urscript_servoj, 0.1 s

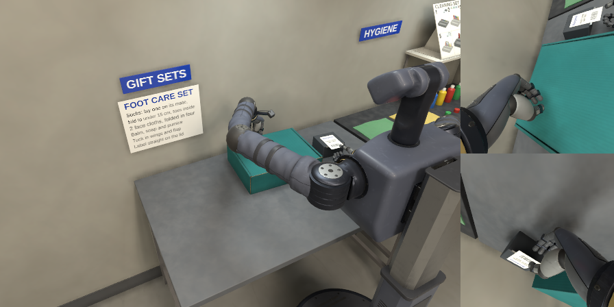R joints 55 61 -98 118 -4 -63 -79, 535 -297 874, 99 -14 0, 0 0 -100, 26, tips 15 26 124, 21 67 126, 4 68 125, -12 67 122, -27 69 109. L joints 91 21 -100 58 106 -52 -19, 689 86 982, -6 6 -100, -63 77 9, 6, tips 15 -36 124, 21 -57 125, 4 -57 126, -12 -58 122, -28 -60 109. Torso joints 719. Base. Camera -423 731 1809, 74 -33 -58, -43 -90 -3
servoj([0.9680, 1.0583, -1.7104, 2.0538, -0.0750, -1.1076, -1.3785]) # right
rq_move(187) # right
set_thumb([0.015, 0.026, 0.124]) # right
set_index([0.021, 0.067, 0.126]) # right
set_middle([0.004, 0.068, 0.125]) # right
set_ring([-0.012, 0.067, 0.122]) # right
set_little([-0.027, 0.069, 0.109]) # right
servoj([1.5902, 0.3745, -1.7387, 1.0063, 1.8505, -0.9114, -0.3271]) # left
rq_move(239) # left
set_thumb([0.015, -0.036, 0.124]) # left
set_index([0.021, -0.057, 0.125]) # left
set_middle([0.004, -0.057, 0.126]) # left
set_ring([-0.012, -0.058, 0.122]) # left
set_little([-0.028, -0.060, 0.109]) # left
set_torso([0.719])
set_base([0.000, 0.000, 0.0000])

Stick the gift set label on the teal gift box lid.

servoj([0.9806, 1.0497, -1.7029, 2.0257, -0.0540, -1.0859, -1.3928]) # right
rq_move(204) # right
set_thumb([0.015, 0.031, 0.123]) # right
set_index([0.021, 0.063, 0.125]) # right
set_middle([0.004, 0.066, 0.124]) # right
set_ring([-0.012, 0.066, 0.122]) # right
set_little([-0.027, 0.068, 0.109]) # right
rq_move(240) # left
set_ring([-0.012, -0.059, 0.122]) # left
set_little([-0.028, -0.061, 0.109]) # left
set_base([0.000, 0.000, 0.0001])
